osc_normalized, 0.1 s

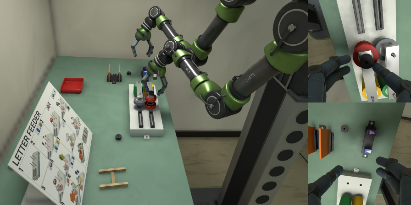R 402 -622 177, 0 0 -100, -97 -25 0, 62, tips 0 -40 145, 12 39 147, -12 39 147. L 359 -276 137, -1 0 -100, 96 -27 -1, 41, tips 0 33 145, 12 -25 146, -12 -25 146. Base. Camera 513 773 773, -13 -82 -55, -99 9 9

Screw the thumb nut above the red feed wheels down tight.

[0.000, 0.000, 0.000, 0.000, 0.000, 0.000, 0.00, 0.000, 0.000, 0.000, 0.000, 0.000, 0.000, 0.000, 0.000, 0.000, 0.009, -0.002, 0.003, 0.011, -0.008, 0.115, 0.52, 0.000, -0.044, -0.005, 0.000, 0.035, -0.010, 0.000, 0.030, -0.003, 0.000, 0.000, 0.000]
